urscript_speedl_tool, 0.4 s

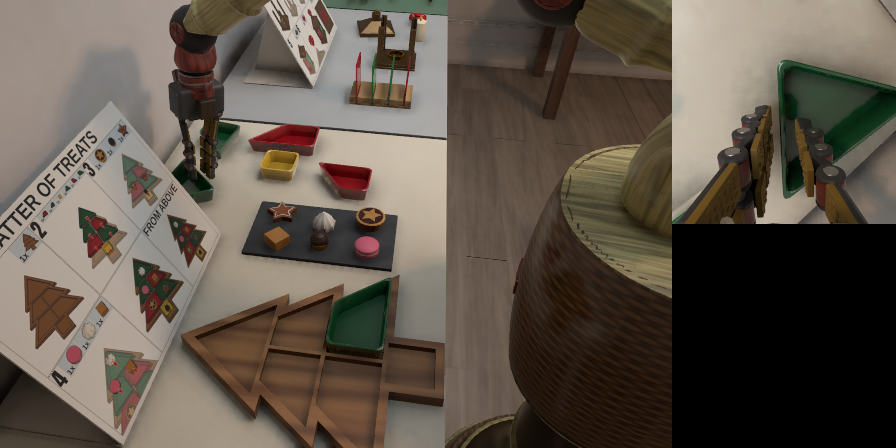R -268 655 939, -9 99 -9, -79 -13 -60, 20. Camera 1481, 1 65 76, 100 -1 0

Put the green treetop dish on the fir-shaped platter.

speedl(in_tool([0.000, -0.004, 0.022, 0.00, 0.00, 0.00]), a=5)
rq_move(216)
